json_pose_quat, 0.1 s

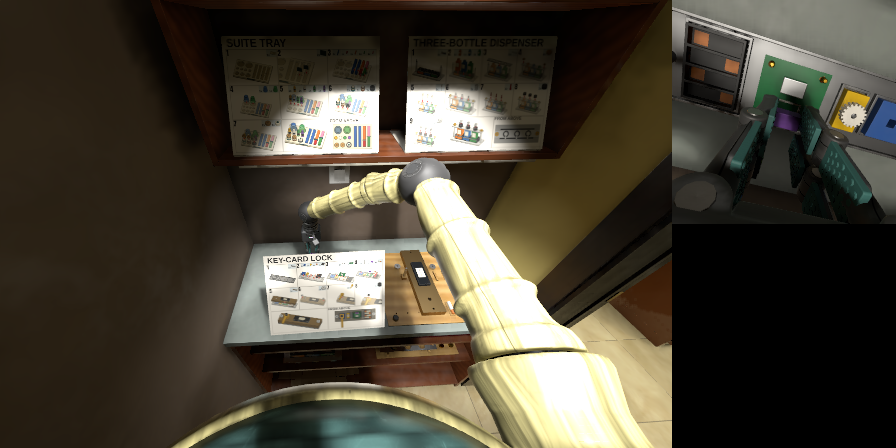R 847 71 69, 0 0 -100, 0 100 0, 23. Base. Camera 135 -2 845, 76 -4 -65, -5 -100 0
{"arm": {"position": [0.847, 0.071, 0.069], "rotation": [0.000, -0.002, 1.000, -0.001], "gripper": 0.023}, "base": [0.000, 0.000, 0.000]}

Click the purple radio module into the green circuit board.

{"arm": {"position": [0.847, 0.070, 0.059], "rotation": [0.002, -0.001, 1.000, 0.002], "gripper": 0.014}}
